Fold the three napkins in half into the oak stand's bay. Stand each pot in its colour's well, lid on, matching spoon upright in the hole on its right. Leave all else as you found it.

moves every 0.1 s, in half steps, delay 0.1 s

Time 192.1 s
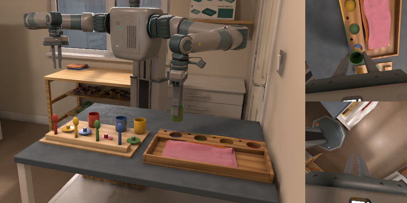C518 R368583651500600500411500454016e314522716 L532598519499600501473500404049e595526576

L601520470
L593526473498496498500
L582534474
L564544480
L547550486
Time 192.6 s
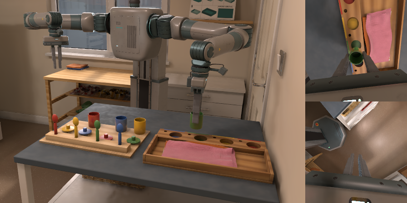C518 R368583651500600500411500454016e314522716 L549604513500600500476500403049e599526581

L527540493
L514522498500500500500
hold
hold
hold
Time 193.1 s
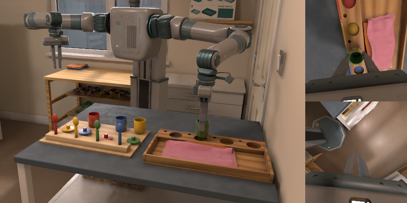C518 R368583651500600500411500454016e314522716 L553610512500600500476500403049e600527582

hold
hold
L496496502
hold
L494496503
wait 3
